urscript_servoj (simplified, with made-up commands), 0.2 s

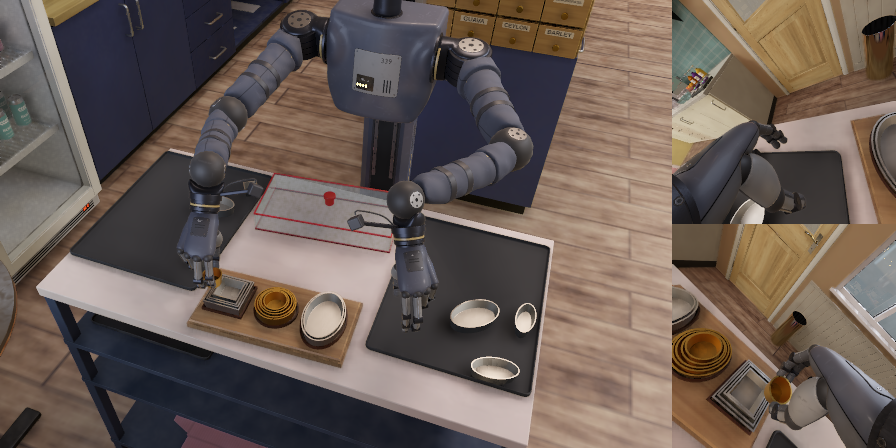R joints 72 16 -48 50 44 -68 13, 766 -166 103, 0 0 -100, 98 18 0, 35, tips 15 21 124, 24 71 126, 6 71 125, -10 42 56, -22 42 51. L joints 83 30 -80 68 48 -79 69, 723 238 104, 0 0 -100, -87 -49 0, 77, tips 15 -1 124, 24 -93 125, 7 -93 125, -10 -40 66, -21 -40 59. Torso joints 637. Base. Camera 1502 340 1039, -70 -22 -68, -32 95 2
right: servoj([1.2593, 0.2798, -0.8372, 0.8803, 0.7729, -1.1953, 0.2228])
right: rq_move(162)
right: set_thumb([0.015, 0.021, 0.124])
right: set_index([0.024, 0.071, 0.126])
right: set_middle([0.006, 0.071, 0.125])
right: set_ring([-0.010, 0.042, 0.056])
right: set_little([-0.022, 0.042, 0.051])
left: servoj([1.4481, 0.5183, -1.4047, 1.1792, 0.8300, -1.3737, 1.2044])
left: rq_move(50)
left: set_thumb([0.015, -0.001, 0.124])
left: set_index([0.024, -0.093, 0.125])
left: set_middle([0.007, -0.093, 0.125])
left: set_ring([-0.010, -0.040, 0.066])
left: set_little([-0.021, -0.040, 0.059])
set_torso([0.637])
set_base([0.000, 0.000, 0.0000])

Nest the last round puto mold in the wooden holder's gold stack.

right: servoj([1.2644, 0.2285, -0.8567, 0.8959, 0.7102, -1.2222, 0.3368])
right: rq_move(202)
right: set_thumb([0.016, 0.033, 0.122])
right: set_index([0.023, 0.065, 0.124])
right: set_middle([0.006, 0.066, 0.124])
right: set_ring([-0.011, 0.042, 0.056])
right: set_little([-0.021, 0.041, 0.052])
left: servoj([1.4237, 0.6271, -1.3915, 1.3023, 0.8209, -1.4087, 1.2514])
left: rq_move(43)
left: set_thumb([0.015, 0.000, 0.124])
left: set_index([0.024, -0.094, 0.125])
left: set_middle([0.007, -0.094, 0.125])
